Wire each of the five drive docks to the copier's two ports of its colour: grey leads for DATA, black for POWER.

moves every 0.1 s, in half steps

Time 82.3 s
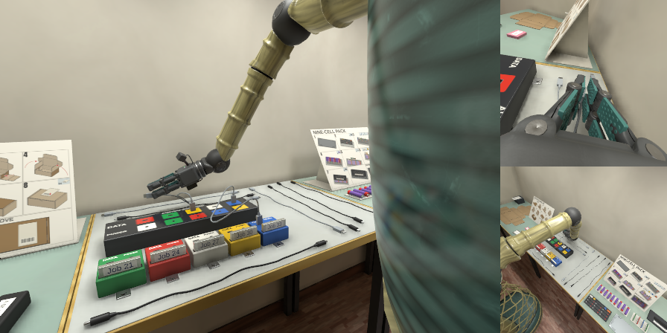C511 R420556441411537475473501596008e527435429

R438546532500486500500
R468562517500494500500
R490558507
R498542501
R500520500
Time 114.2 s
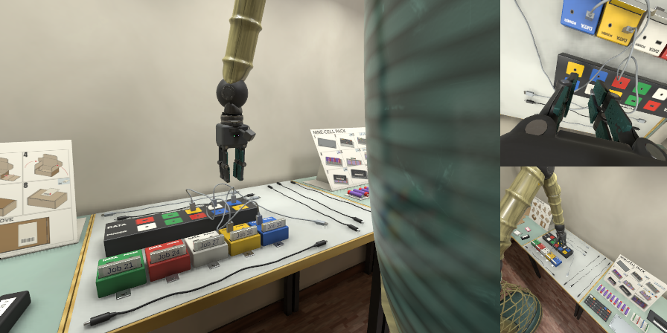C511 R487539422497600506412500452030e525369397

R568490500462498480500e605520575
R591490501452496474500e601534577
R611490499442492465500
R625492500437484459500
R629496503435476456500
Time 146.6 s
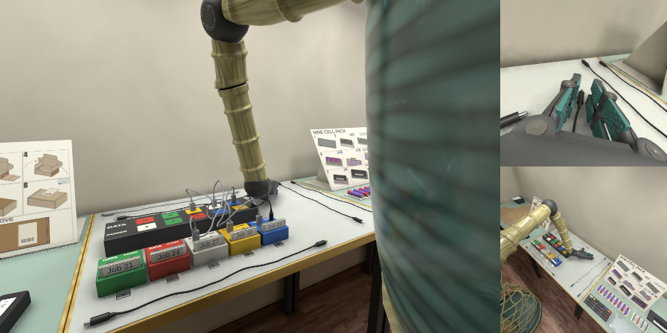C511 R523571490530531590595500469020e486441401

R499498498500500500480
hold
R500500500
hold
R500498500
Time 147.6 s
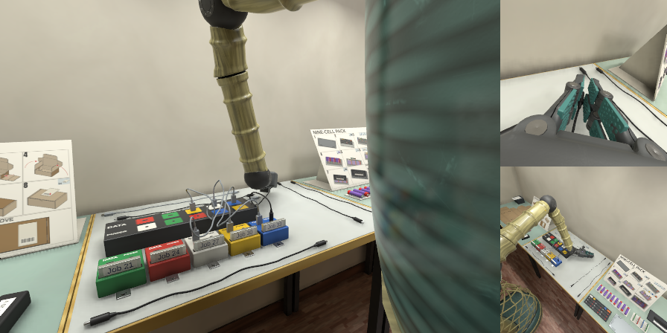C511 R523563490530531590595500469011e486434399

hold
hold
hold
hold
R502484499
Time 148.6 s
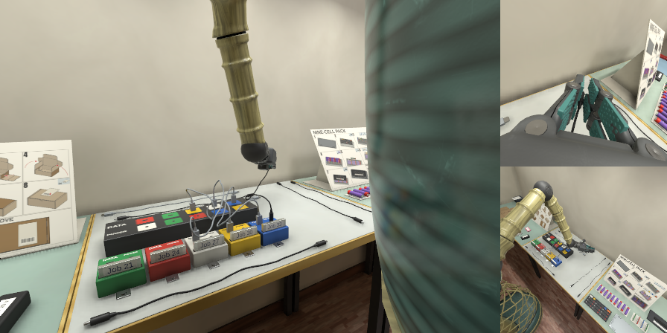C511 R521540488532537588594500466011e488412394

R471392454472516511500
R460414440461522517500e552352454
R453450426453526523500e582372487
R446484418449528528500e604398521
R446502413448528530500e629424553
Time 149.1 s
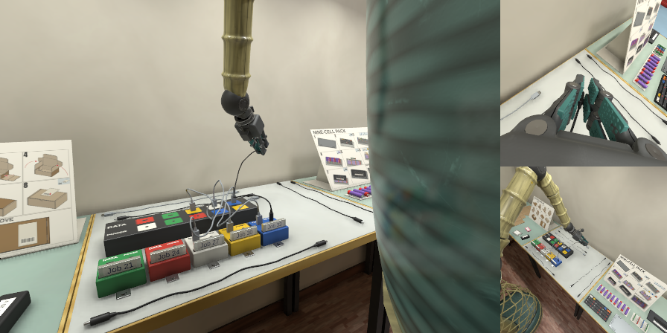C511 R511525472537568564586501449011e504377388

R444508410446528534500e630444559
R444506405447530540500e616460551
R441508400449530544500e606474549
R441510395452530546500e622492566
R443514395453532548500e638510578
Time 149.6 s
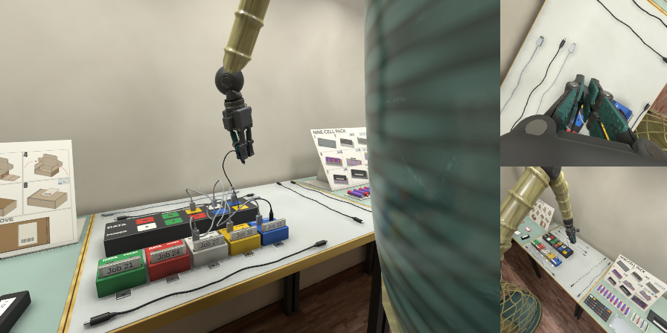C511 R493527443514598514567501426011e533367401

R446526397456530549500e629534583
R449544402461528551500e612558585
R454568416469524544500
R465590435477518533500
R478594460486512521500
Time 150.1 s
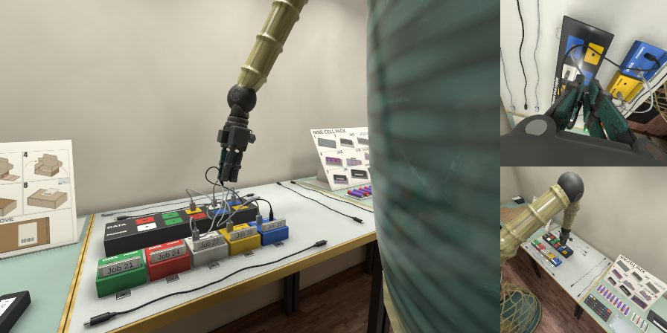C511 R482543421478597487550500413011e554382420

R490582482
R498558492498502505500
R500536496
R502518499
hold
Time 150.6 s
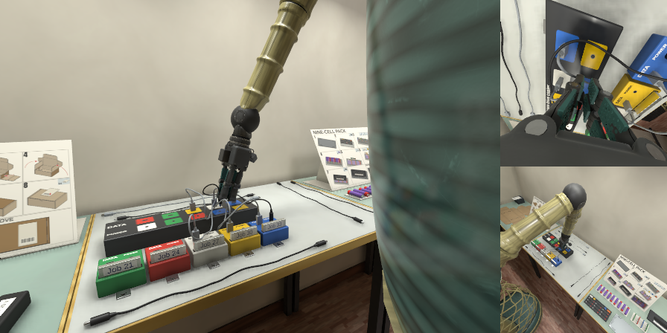C511 R481555420474596486548501412011e551393425

hold
R499500498
hold
R499504498
R499508498
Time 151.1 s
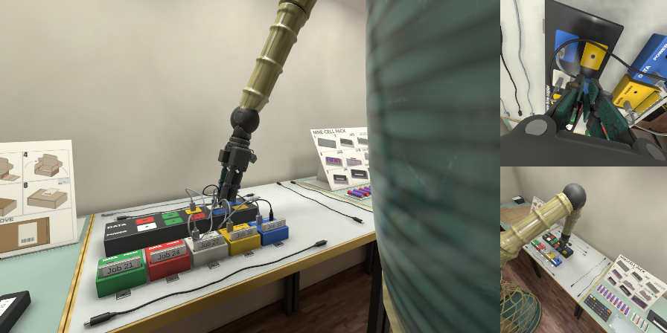C511 R481555420474596486548500412011e551393425

R499510498
R499508498
R498508501
R498510501
R500512500
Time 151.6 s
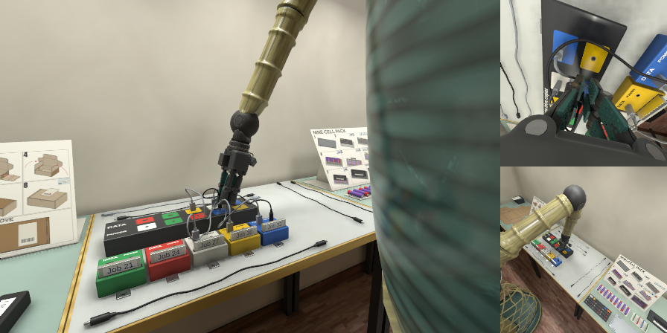C511 R481558420474596486548500412011e550395426

R501512497
R501512497
R501514497
R502516499
R502518499
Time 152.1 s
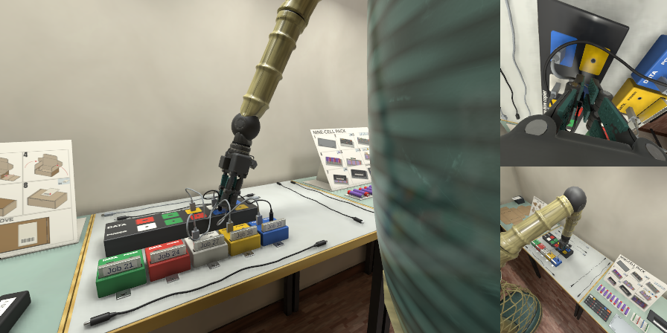C511 R481560420473595486548501412011e549397427

R502522499
R502522499
R504522498
R504528498
hold
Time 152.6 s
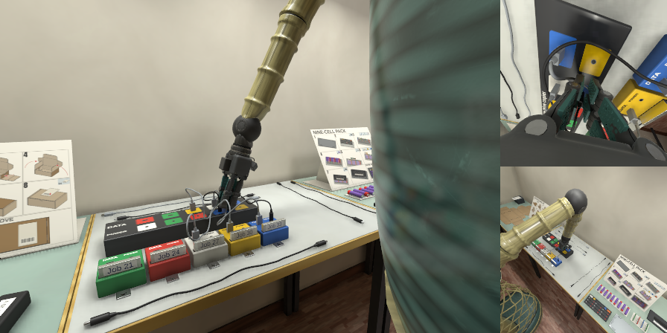C511 R481561420472595486548501412011e551399428

R499502503499500498500
hold
hold
hold
hold
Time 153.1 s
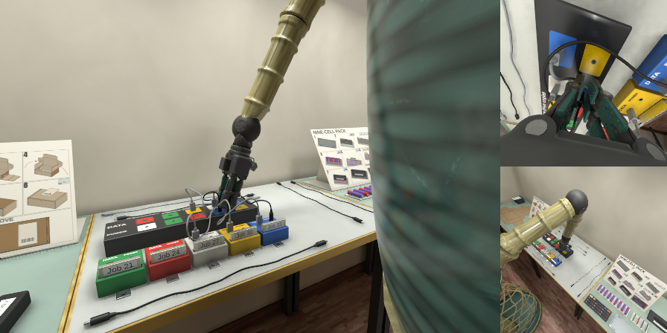C511 R481561420472595485548500412011e552400428

hold
R498500501
hold
hold
R498500501503500501512
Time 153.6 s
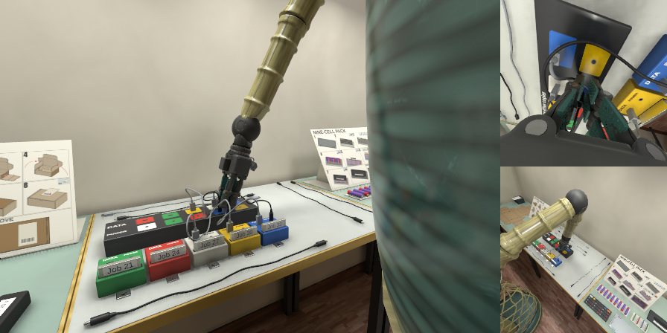C511 R481561420472595485548500412011e551399428

hold
hold
hold
R502490499500500500507
R502474499
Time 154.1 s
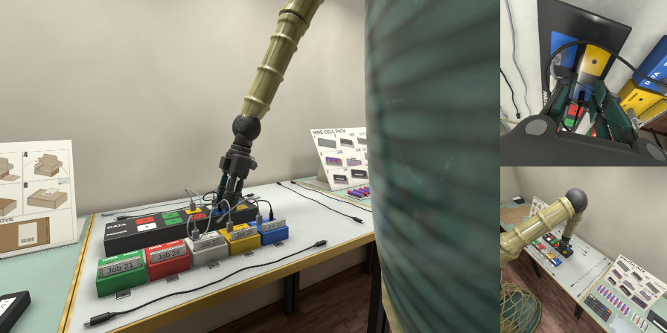C511 R481560420472595486548501412030e551398428

R511448499502506495500
R531422499505514488500
R557412496509524479500e463378420
R585422493513536466500e436376398
R606442495514546454500e417398393
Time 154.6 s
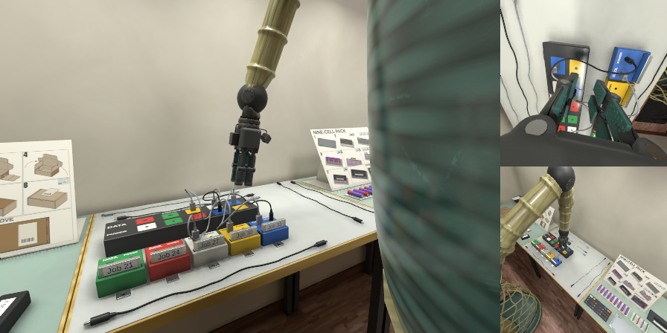C511 R496541419489599497529500404030e545374412

R620468499509554445500
R627484499504560441500
R628492501499560439500
R626492502493560438500
R625494505485560440500
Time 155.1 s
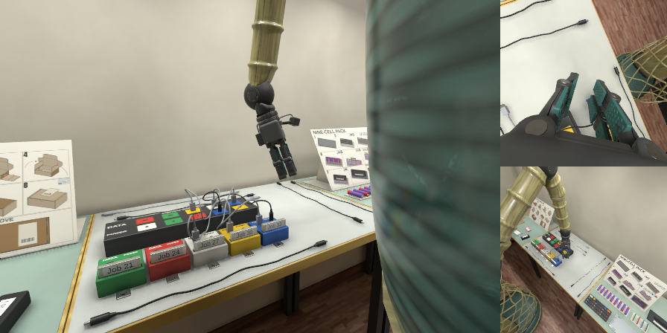C511 R529536419538592488474498403030e527367398

R625496507479558441500
R625500512472558445500
R624502515467558447500
R621508518463558452500
R614524518462554459500e558620594
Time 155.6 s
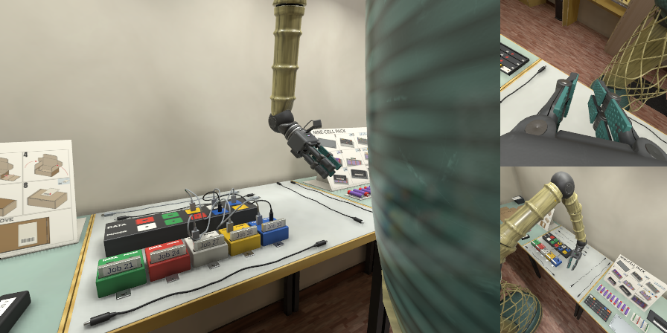C511 R559537423556561445431497427030e533387416

R603552517464546467500e561640592
R586580515468538474500
R562602510474528482500
R541606505484518491500
R521594500493508495500
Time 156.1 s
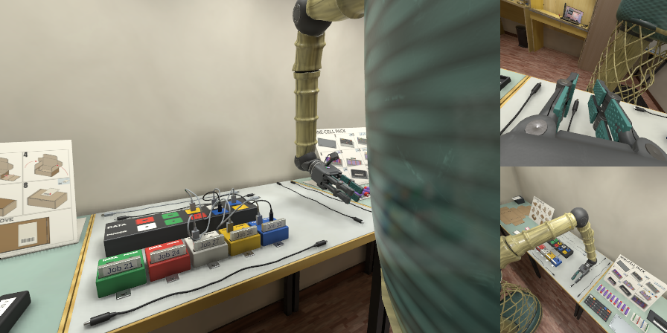C511 R579558427544532416412498453030e545426435

R507572496
R498546496
R496524497
R499510498
hold
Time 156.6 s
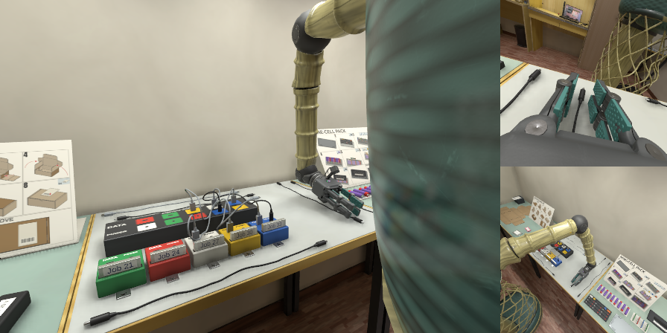C511 R580570426543531415411498454030e545438436

hold
R499498498500502500500
hold
R501498497500502500491
R502500495502502499500
R502500492501506497500
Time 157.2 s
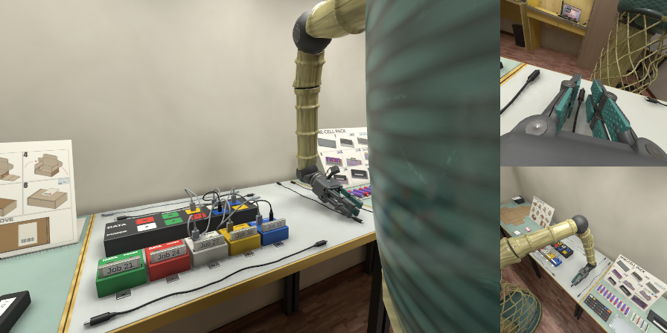C511 R580570426542531415410499456021e546438436

R501500490501506497500
R501500490502506499500
R501504493
R502506492
R502506492
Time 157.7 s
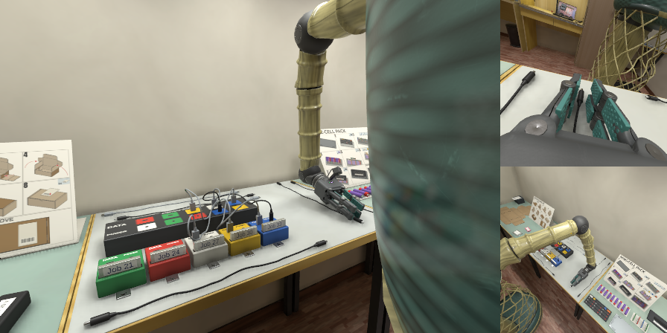C511 R580571424539531413409500459021e547438437

R502506492
R503508494
R503508494
R500498500
hold
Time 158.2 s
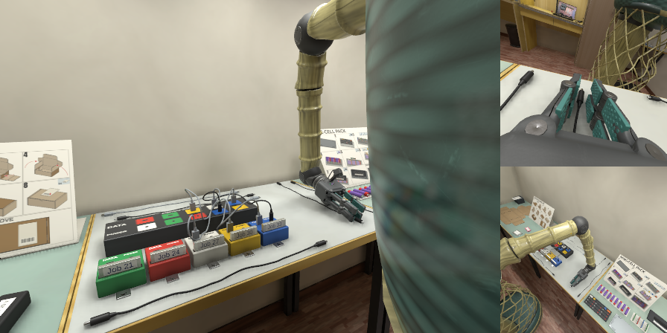C511 R581571423539531413409500459021e547439437

hold
hold
hold
R499500498
hold
hold
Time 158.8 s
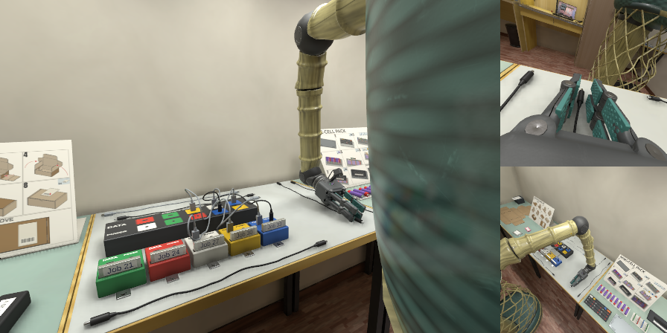C511 R581571423539531413409500459021e547439437

R500498500500500500490
R500498500500500500490
R500498500500500500480
hold
hold
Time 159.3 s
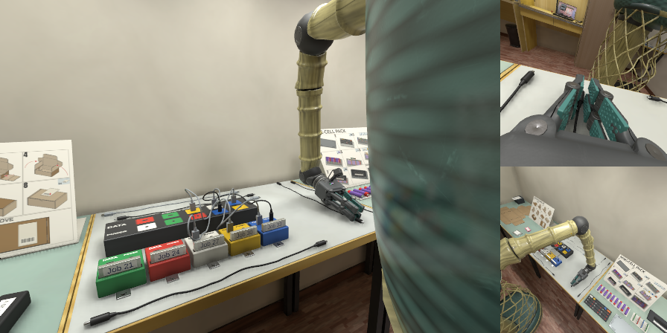C511 R581571423539531413409500459011e547439437

hold
R499496498
R499486498
R499474498
R499456498
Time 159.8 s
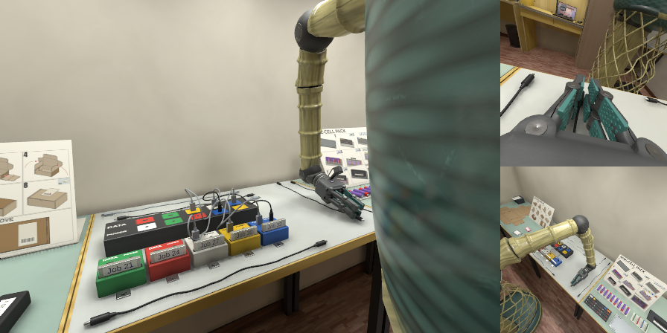C511 R581568423539531413409500459011e547436437

R499454498
R499472498
R500492500
hold
hold
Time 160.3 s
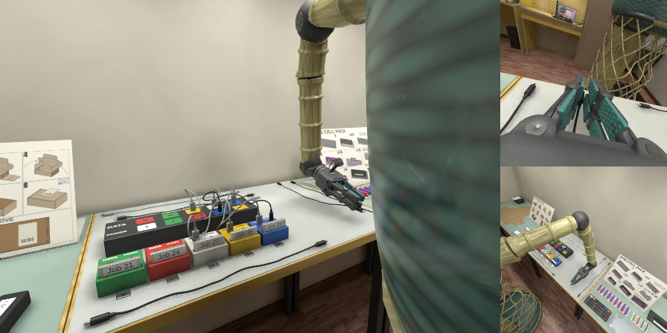C511 R581562423539531413409500459011e548430436

hold
hold
R499498498
hold
R500494500
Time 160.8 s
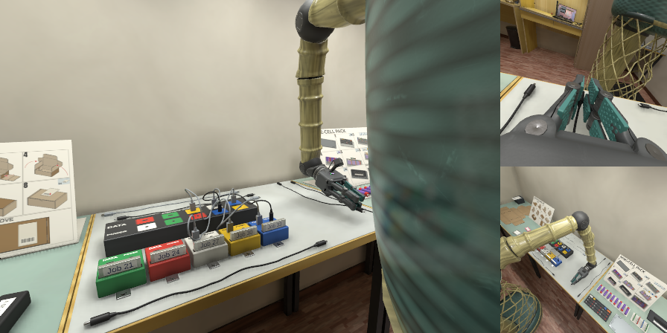C511 R581562423539531413409500459011e548430436

R499478498
R498454496
R495420496502500499500
R488396495505500502500
R475386488512500505500
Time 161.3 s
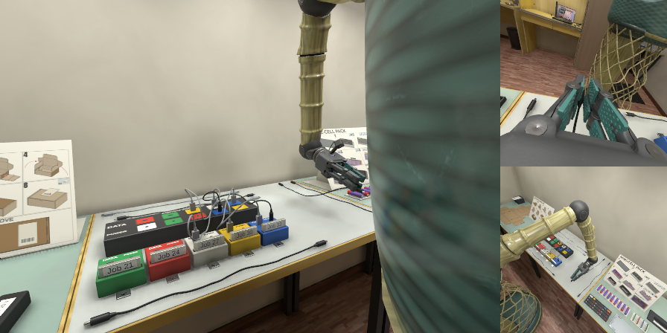C511 R579547423538533414409500459011e548414433

R462388480518500508500
R441404471527500513500
R424424461535500515500
R406454453545496521500
R394482448553490526500
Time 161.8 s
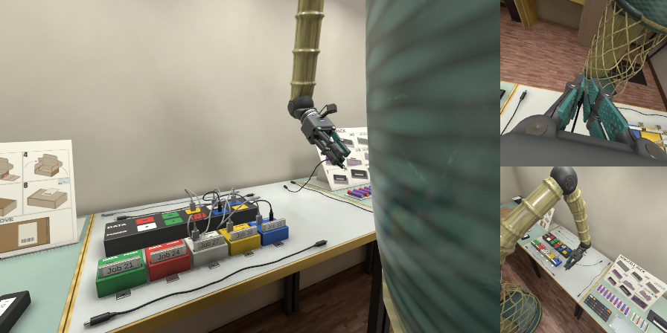C511 R559525413532566432410500457011e546377414

R398498451549472528500
R412502459542450527500
R427504467533434528500
R440502473524428528500
R449502482518426529500
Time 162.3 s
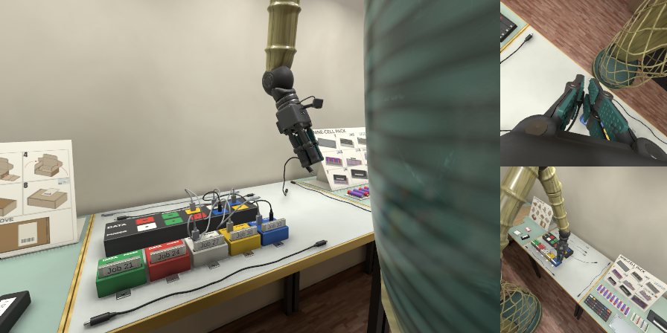C511 R539526403535591476444499417011e531358391

R455504488514426526500
R457504492510424527500
R458504493505424527500
R459504495502422524500
R458504498497422524500
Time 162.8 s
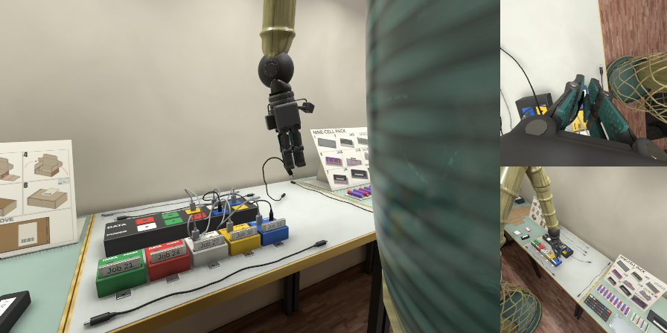C511 R527527402519598502514500401011e526352380

R457504501495422523500
R458504502491422521500
R455504501488422520500
R453504501486422517500
R451508502485422515500e605536589
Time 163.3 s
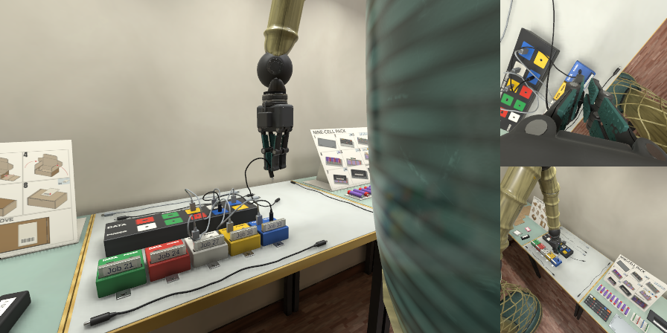C511 R514528402499600498577499436011e543354393

R448514501483422511500e588550587
R445522496481422508500e573568588
R443528492481420506500e568590595
R445536491480420504500e551606595
R449546489480422502500
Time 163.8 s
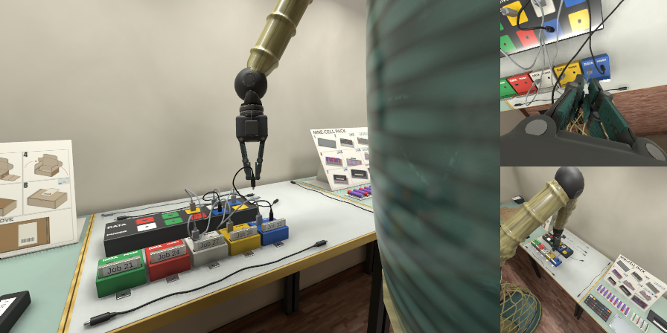C511 R500536401502598480600499506011e561374417

R449560486481424499500
R453572485486432499500
R467576486490454499500
R485570492496476500500
R496552497
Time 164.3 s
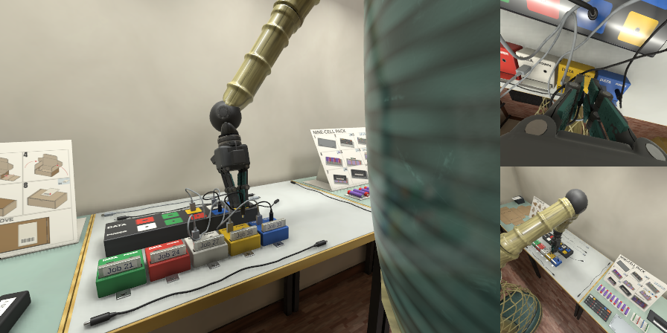C511 R491554399514596474588500548011e551399428

R501530497
R499512498
hold
hold
hold
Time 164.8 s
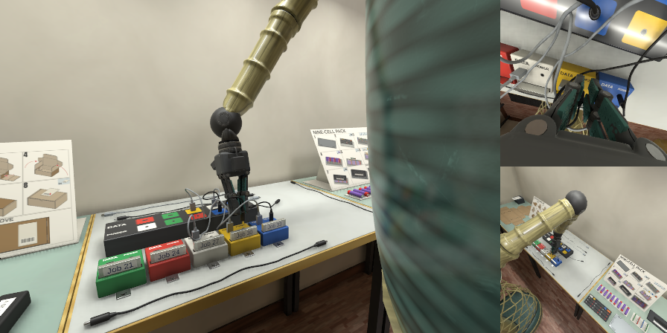C511 R491557398513596475588501548011e548402429

hold
R500504500
R501508497
R501510497
R501508497
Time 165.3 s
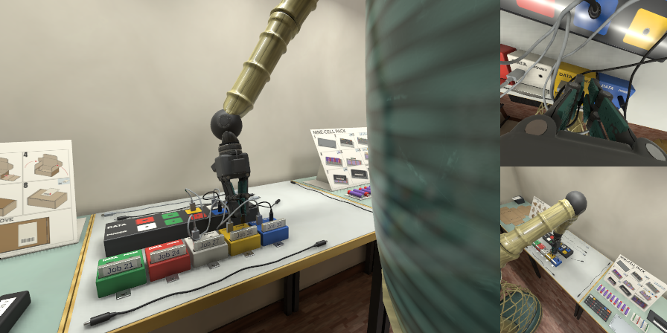C511 R491559398513596474588500548011e548403429

R499508498
R499510498
R500512500
R500512500
R500512500
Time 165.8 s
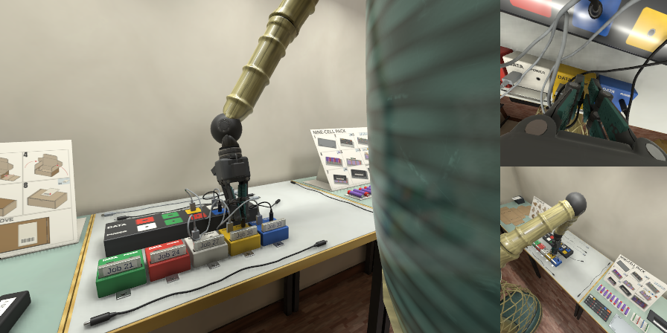C511 R491561398513596474588500548011e546405429

R500514500
R502516499
R502518499
R502518499
R500520500
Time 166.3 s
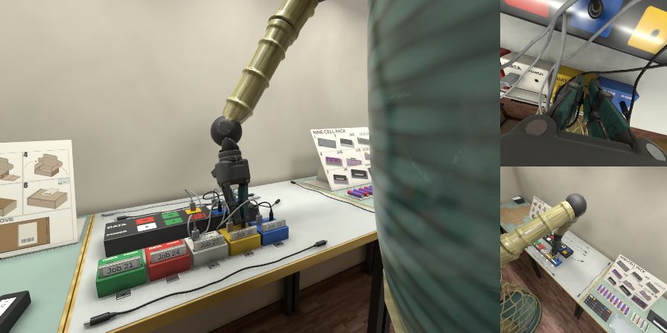C511 R491562398514595473588501548011e546407430

R500526500
R498502501500500500500
R500500500504500503500
hold
hold
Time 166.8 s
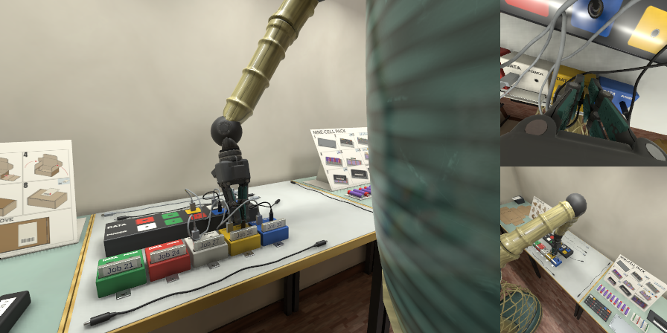C511 R491562398514596474588501548011e546406429

hold
R498502501500500500500
hold
R500500500501500502500
hold
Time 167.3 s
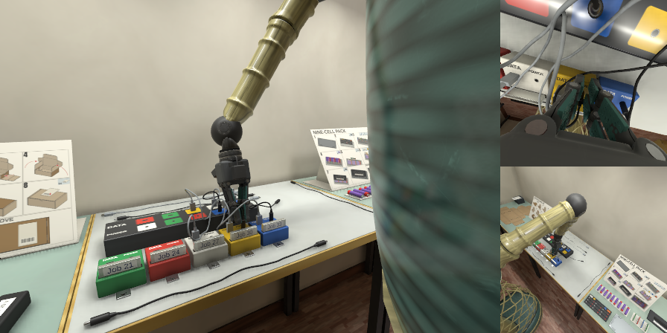C511 R491562398513596474588501548011e546406430

R500500500503500501500
hold
hold
R500500500500500500512
hold
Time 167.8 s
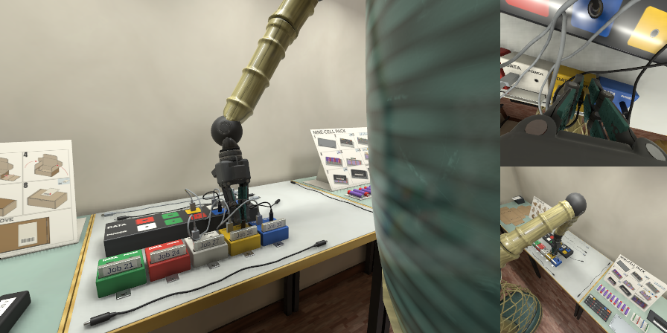C511 R491562398513596474588501548020e546406429

hold
hold
R499494498500500500507
R499482498500498500500
R501462502504498500500
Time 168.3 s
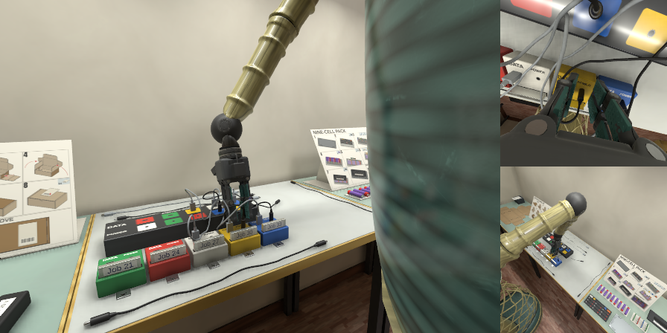C511 R491560398513596474588501548030e546405429

R506430511509496500500
R512408526519496501500e535414472
R522404549534502504500e543398461
R534422570547510506500e509384436
R537454580549514507500
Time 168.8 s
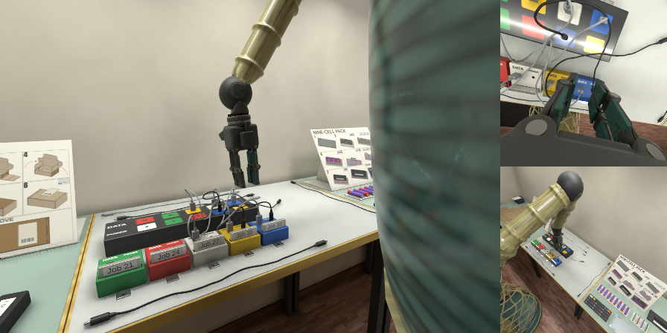C511 R497539411509600502589491544030e553381419

R535478581549518506500e411412407
R532488571543520504500e402442416
R532492567540522503500e401466426
R535494570541528500500e425490454
R536496574546532500500e461514491
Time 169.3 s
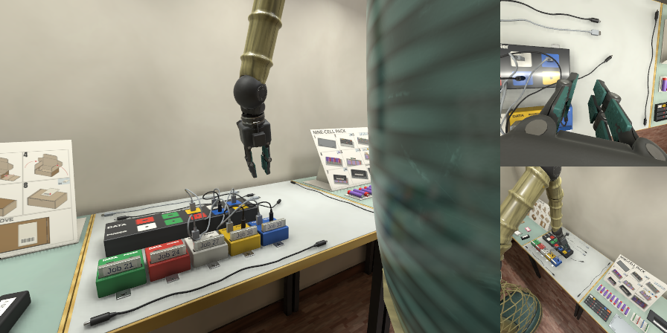C511 R507536430511592537597481518030e532367401

R537496580552536504500e482530517
R540496583557538505500e477542524
R539498581559540504500e457554521
R535504572561538503500e435570515
R530532563560536502500e412604518
